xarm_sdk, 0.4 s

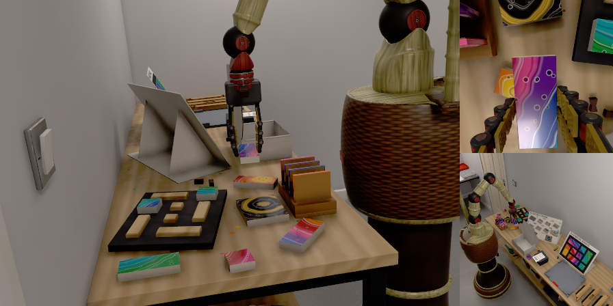R 477 97 962, 0 -1 -100, 100 10 -1, 49. Base. Camera 451 1271 1307, 6 -95 -29, -100 -4 -8
arm.set_servo_cartesian([476.8, 96.8, 961.6, -179.7, 0.7, 95.5])
arm.set_gripper_position(317)
base.move(0.0, 0.0, 0.0)

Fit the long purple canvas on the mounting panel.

arm.set_servo_cartesian([549.5, 156.0, 991.2, -179.8, 0.2, 93.2])
arm.set_gripper_position(260)
base.move(0.0, 0.1, 0.0)
